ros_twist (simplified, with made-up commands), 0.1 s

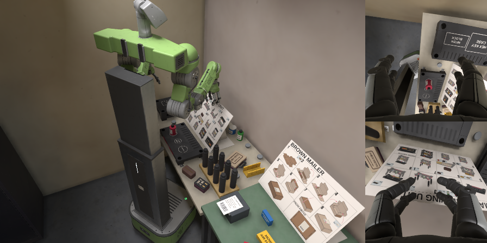R 465 -140 1036, 0 0 -100, 33 94 0, 45, tips 19 -30 147, 18 31 147, -18 30 146, -18 -30 147. L 385 372 1049, 0 0 -100, 90 -43 0, 126, tips 18 74 147, 18 -74 147, -18 -74 147, -18 74 147. Base. Camera -826 -866 2022, 62 48 -62, 59 -81 -3

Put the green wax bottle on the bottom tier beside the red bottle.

right_twist: {linear: {x: 0.089, y: -0.215, z: 0.015}, angular: {x: -0.03, y: -0.03, z: 0.02}}
right_gripper: {position: 0.046}
right_thumb: {thumb_x: 0.000, thumb_y: 0.000, thumb_z: 0.000}
right_index: {index_x: 0.000, index_y: 0.000, index_z: 0.000}
right_middle: {middle_x: 0.000, middle_y: 0.000, middle_z: 0.000}
right_ring: {ring_x: 0.000, ring_y: 0.000, ring_z: 0.000}
left_twist: {linear: {x: 0.000, y: 0.000, z: 0.000}, angular: {x: 0.00, y: 0.00, z: 0.00}}
left_gripper: {position: 0.126}
left_thumb: {thumb_x: 0.000, thumb_y: 0.000, thumb_z: 0.000}
left_index: {index_x: 0.000, index_y: 0.000, index_z: 0.000}
left_middle: {middle_x: 0.000, middle_y: 0.000, middle_z: 0.000}
left_ring: {ring_x: 0.000, ring_y: 0.000, ring_z: 0.000}
cmd_vel: {linear: {x: 0.000, y: 0.000}, angular: {z: 0.00}}
